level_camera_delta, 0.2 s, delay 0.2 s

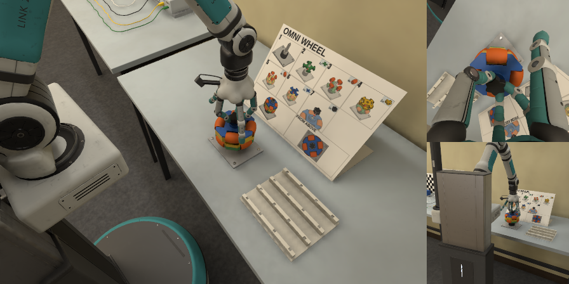R 37 577 572, 0 100 0, 90 0 44, 24, tips 0 -22 146, 95 -31 143, 12 12 144, -9 19 146, -89 -29 145. Base. Camera 711, -4 77 63, 100 5 0

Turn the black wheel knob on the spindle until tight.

R503499501500543500485t500523486i505498496m489493494r505476487l500500500 B500500500
